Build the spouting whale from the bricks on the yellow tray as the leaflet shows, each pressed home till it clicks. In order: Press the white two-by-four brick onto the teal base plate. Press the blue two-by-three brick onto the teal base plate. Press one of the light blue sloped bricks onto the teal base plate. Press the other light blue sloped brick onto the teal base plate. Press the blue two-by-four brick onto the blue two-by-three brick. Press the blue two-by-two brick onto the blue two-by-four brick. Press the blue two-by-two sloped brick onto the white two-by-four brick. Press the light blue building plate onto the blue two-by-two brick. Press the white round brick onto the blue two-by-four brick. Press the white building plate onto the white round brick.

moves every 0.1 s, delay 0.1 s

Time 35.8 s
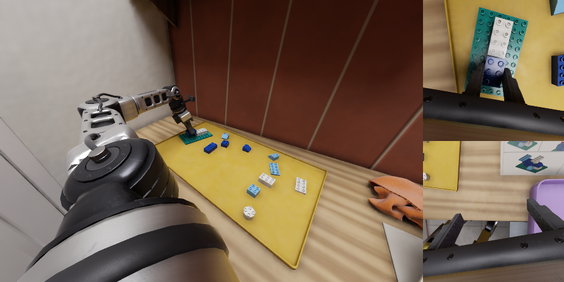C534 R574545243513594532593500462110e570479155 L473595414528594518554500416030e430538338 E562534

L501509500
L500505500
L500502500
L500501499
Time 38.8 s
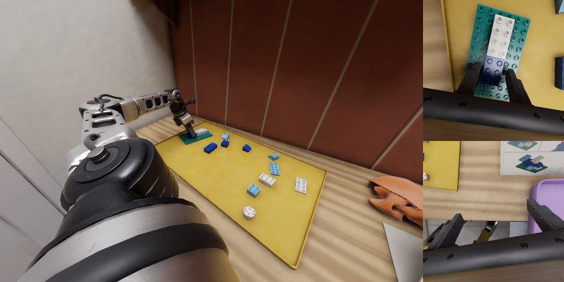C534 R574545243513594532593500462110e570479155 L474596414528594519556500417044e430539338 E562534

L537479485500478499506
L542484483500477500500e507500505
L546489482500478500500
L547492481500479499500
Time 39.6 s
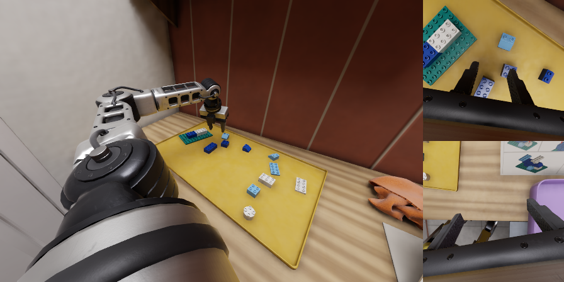C534 R574545243513594532593500462110e570479155 L509583400513593534593500464050e440535345 E562534

L546500480500480500500
L546501480501480500500
L545502480501480500500
L546503480500480499500e551491507
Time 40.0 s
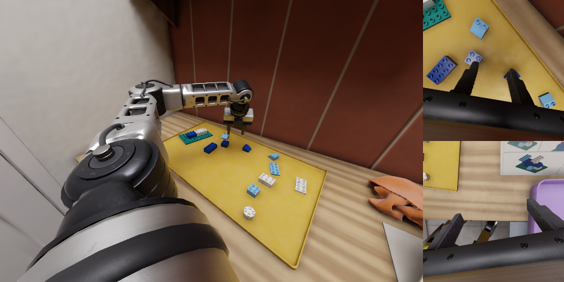C534 R574545243513594532593500462110e570479155 L529583391502593537600501493050e459532352 E562534

L546504480500480499500
L545505480501480500500
L544508479501480501500
L543508480500480500500
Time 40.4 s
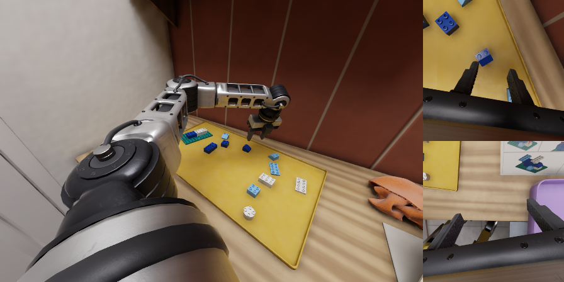C534 R574545243514594532593500462110e570479155 L549585383491592537597500523050e483529353 E562534

L536508483500481500500
L527508487501485500500
L517505492501491500500
L507502496500496499500
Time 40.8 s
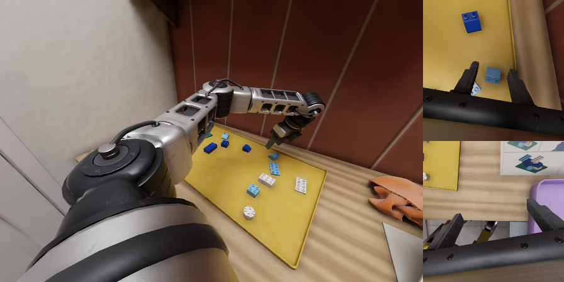C534 R574545243513594532593500462110e570479155 L565589375480592534587501549050e504531348 E562534

hold
hold
hold
L499507500500504500500
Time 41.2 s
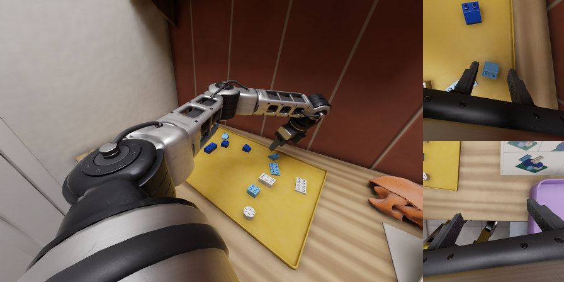C534 R574545243513594532593500462110e571479155 L567589374480592533585500552050e507531347 E562534

L498515500500506500500
L498521500500504500500
L499523500
L500518500
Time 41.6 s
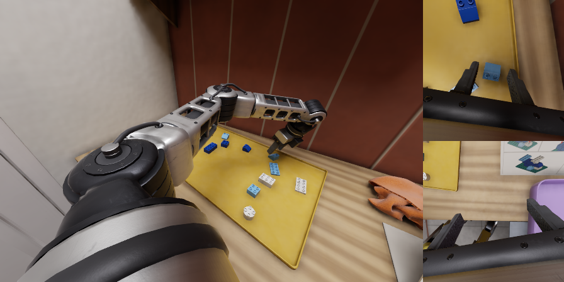C534 R574545243513594532593500462110e571479155 L566595374482592534588500547050e505534348 E562534

L500510500
L500504500
hold
hold
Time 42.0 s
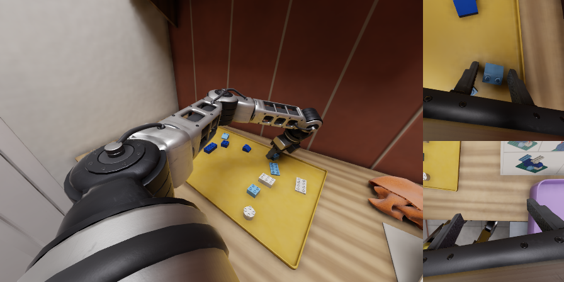C534 R574545243513594532593500462110e571479155 L566600374482592534588500547050e506536347 E562534

L500500500500500500460
L500500500500500500460
L500500500500500500469
hold
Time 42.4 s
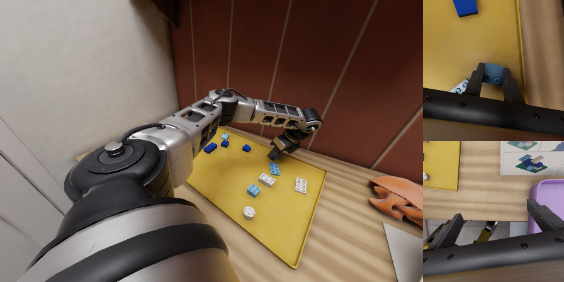C534 R574545243513594532593500462110e570479155 L566600374482592534588500547030e506536347 E562534

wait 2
L500487500
L500473500
L500460500
L499453500
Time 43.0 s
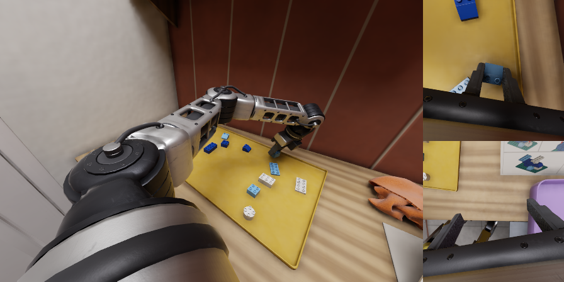C534 R574545243513594532593500462110e570479155 L566594374482592534588500547030e505534348 E562534

L493451504
L486453509e488479503
L475462515500499501500e478482505
L465471520
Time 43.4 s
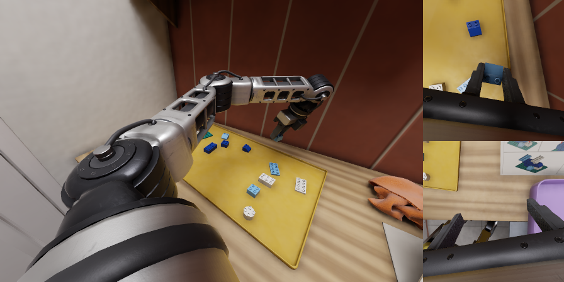C534 R574545243513594532593500462110e571479155 L562572377482592534588500547030e499523349 E562534

L459481525500499500500
L456488527500498500500
L455495527
L455499527500499500500
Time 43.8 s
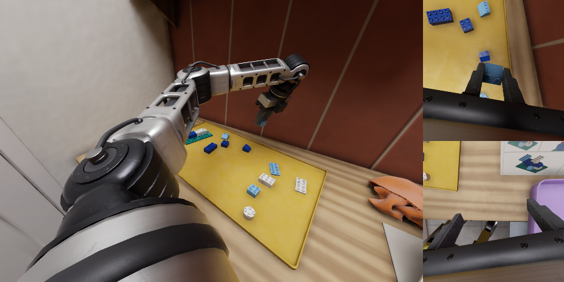C534 R574545243513594532593500462110e571479155 L546564386481592534587500549030e487522352 E562534

L455503527
L455506527500499500500
L456508527
L456510526500499500500
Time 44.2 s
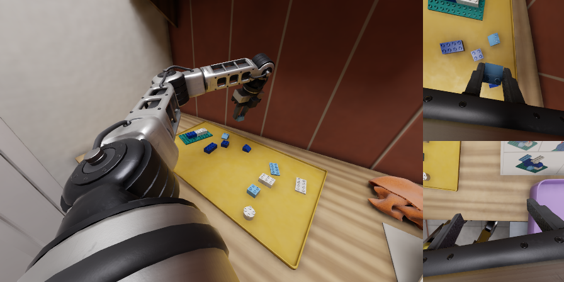C534 R574545243513594532593500462110e571479155 L524566399481592533586500550030e467527353 E562534

L456513526
L457516526501498500500
L458518526
L458519525500499500500
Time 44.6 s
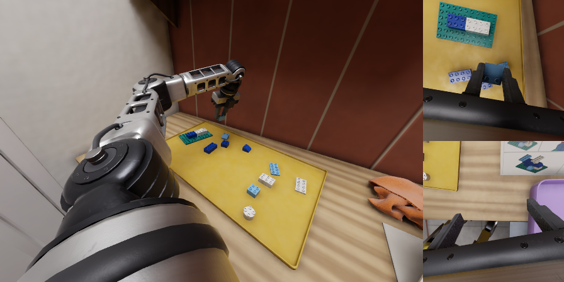C534 R574545243513594532593500462110e571479155 L507571409480592533586500552030e458530352 E562534

L459522524
L460525524500499500500
L463527522
L467527520501499500500
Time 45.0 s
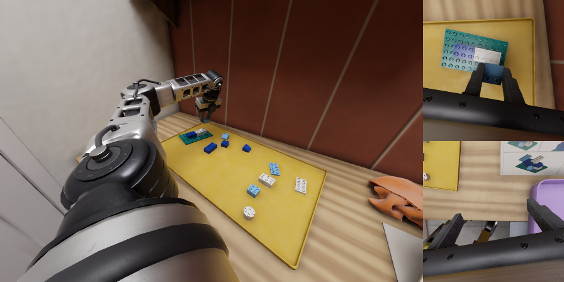C534 R574545243513594532593500462110e571479155 L488581420480592532585500553030e451533349 E562534

L475524515501499500500
L483518510500499500500
L491510505
hold
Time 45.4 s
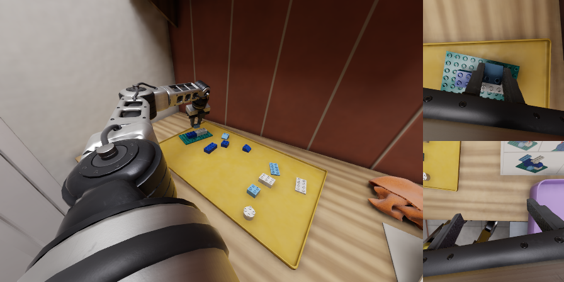C534 R574545243513594532593500462110e571479155 L477591427479592532584500554030e450534349 E562534

hold
hold
L501504501500499500500
L501510501
